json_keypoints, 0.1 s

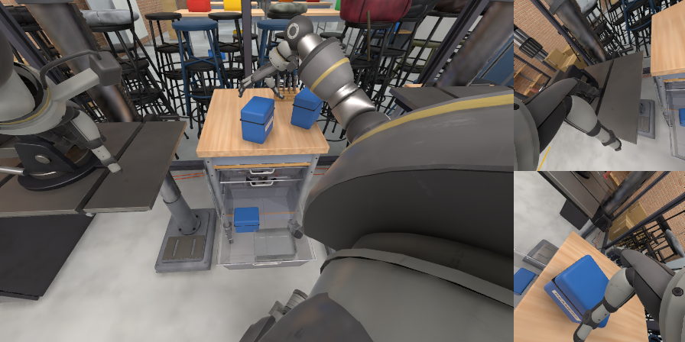R 624 -495 996, 3 -8 -100, 83 55 -1, 81, tips 13 -31 89, 18 110 90, 3 110 91, -11 111 88, -26 104 71. L 573 -50 1074, 4 -9 -100, -100 6 -4, 81, tips 13 10 103, 18 -89 104, 3 -90 105, -11 -90 102, -24 -88 86. Head -48 47. Camera 248 -59 1258, 46 -50 -73, -74 -67 0
{"right": {"points": [620.2, -485.9, 1116.0, 582.3, -522.6, 997.1, 666.2, -467.2, 995.7], "thumb": [12.9, -30.9, 88.9], "index": [17.6, 110.0, 89.5], "middle": [3.1, 110.4, 90.7], "ring": [-11.0, 110.7, 87.6], "little": [-25.6, 104.5, 70.8]}, "left": {"points": [568.1, -39.4, 1193.2, 522.3, -47.0, 1071.7, 622.7, -52.7, 1075.8], "thumb": [12.6, 10.3, 103.3], "index": [17.7, -89.0, 104.3], "middle": [3.4, -89.5, 105.2], "ring": [-10.5, -90.1, 102.1], "little": [-23.6, -87.9, 85.7]}, "head": [-0.833, 0.824]}

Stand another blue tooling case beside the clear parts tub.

{"right": {"points": [620.5, -486.0, 1110.1, 582.3, -522.4, 991.2, 666.7, -467.8, 989.8], "thumb": [12.1, -30.7, 89.3], "index": [17.5, 110.8, 89.5], "middle": [3.1, 110.9, 90.6], "ring": [-11.0, 110.9, 87.5], "little": [-25.8, 105.8, 69.9]}, "left": {"points": [568.1, -39.4, 1193.3, 522.3, -47.0, 1071.7, 622.7, -52.7, 1075.9]}, "head": [-0.832, 0.827]}
